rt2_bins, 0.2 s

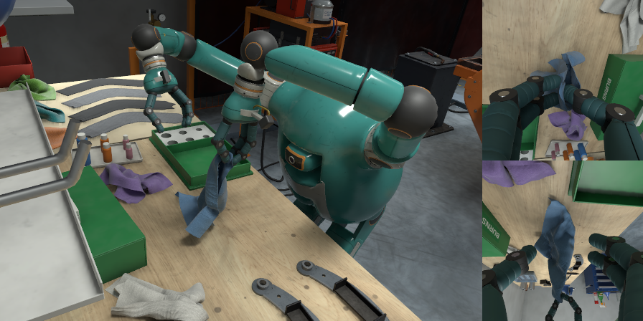R 502 -150 187, 0 58 -82, -100 -2 -1, 60, tips 0 -39 146, 12 38 147, -12 37 147. L 513 108 220, 20 -6 -98, 98 1 20, 0, tips 0 7 143, 12 -10 145, -12 -10 144. Base. Camera 978 697 654, -56 -66 -51, -79 61 7

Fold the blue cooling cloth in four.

0 128 127 128 143 131 124 135 128 129 128 128 128 128 128 128 128 127 129 150 123 117 128 255 128 128 128 128 128 128 128 128 128 128 128 128
